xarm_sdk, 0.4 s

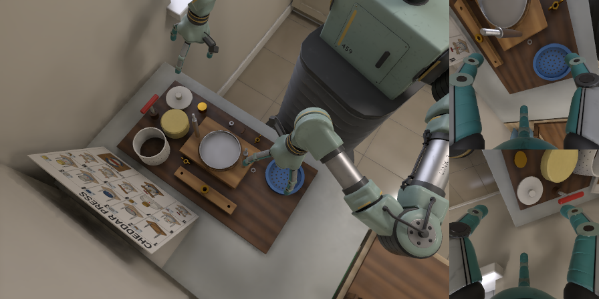R 401 -391 202, 26 -13 -96, 84 -46 29, 130, tips 0 -73 147, 64 37 147, -63 36 147. L 432 57 180, 21 -10 -97, -93 -32 -17, 142, tips 0 80 147, 69 -40 147, -69 -40 147. Base. Camera 705 174 1031, -22 -27 -94, -78 63 0
right.set_servo_cartesian([400.9, -391.3, 202.0, 163.0, -0.9, 61.2])
right.set_gripper_position(777)
right.move_thumb(0.0, -73.1, 146.7)
right.move_index(63.6, 36.7, 146.6)
right.move_middle(-62.6, 36.1, 147.0)
left.set_servo_cartesian([431.9, 56.6, 180.1, -170.2, -9.3, -72.8])
left.set_gripper_position(850)
left.move_thumb(0.0, 80.1, 146.6)
left.move_index(69.1, -40.1, 146.6)
left.move_middle(-69.2, -40.2, 147.2)
base.move(0.0, 0.0, 0.0)

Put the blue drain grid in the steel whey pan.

right.set_servo_cartesian([401.2, -391.9, 201.6, 163.0, -0.9, 61.2])
right.move_thumb(0.0, -73.3, 147.3)
right.move_index(63.7, 36.3, 147.0)
right.move_middle(-62.8, 36.2, 146.9)
left.set_servo_cartesian([378.3, 83.3, 85.7, -177.7, -1.6, -72.0])
left.set_gripper_position(847)
left.move_thumb(0.0, 79.6, 146.6)
left.move_index(69.5, -40.2, 146.5)
left.move_middle(-69.4, -40.4, 147.1)
base.move(-0.1, 0.0, 0.0)
